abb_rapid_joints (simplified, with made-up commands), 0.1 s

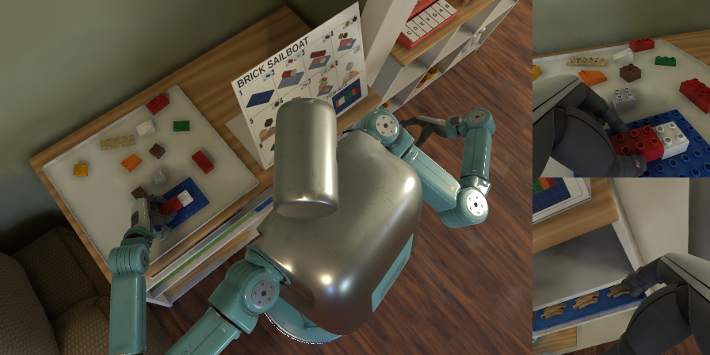R joints -53 -2 83 113 121 -92 -5, 78 -421 738, 26 79 -55, 76 -52 -40, 96, tips 15 -12 123, 21 106 124, 4 106 125. L joints -31 88 51 136 97 -39 42, 463 215 815, -15 -61 -78, -98 21 2, 16, tips 16 -24 124, 16 -65 125, 7 -45 63. Torso joints 77. Base. Camera 118 315 1823, 18 -31 -93, -78 -63 6
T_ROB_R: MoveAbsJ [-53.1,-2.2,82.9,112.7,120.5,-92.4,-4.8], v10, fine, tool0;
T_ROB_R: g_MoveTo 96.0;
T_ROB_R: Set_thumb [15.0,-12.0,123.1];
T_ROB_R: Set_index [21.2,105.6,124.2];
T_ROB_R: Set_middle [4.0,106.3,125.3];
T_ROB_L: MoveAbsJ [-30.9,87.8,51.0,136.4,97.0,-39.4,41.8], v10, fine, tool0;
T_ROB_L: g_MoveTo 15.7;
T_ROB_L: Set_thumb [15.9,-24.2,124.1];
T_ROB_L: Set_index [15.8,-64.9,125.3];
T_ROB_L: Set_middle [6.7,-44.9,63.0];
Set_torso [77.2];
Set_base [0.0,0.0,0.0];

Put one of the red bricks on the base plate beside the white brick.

T_ROB_L: MoveAbsJ [-31.1,87.8,50.7,136.4,96.8,-39.0,41.6], v20, fine, tool0;
T_ROB_L: g_MoveTo 0.7;
T_ROB_L: Set_thumb [17.2,-43.7,119.2];
T_ROB_L: Set_index [18.0,-47.3,119.4];
T_ROB_L: Set_middle [6.7,-44.9,62.9];
Set_base [-0.1,0.0,0.0];
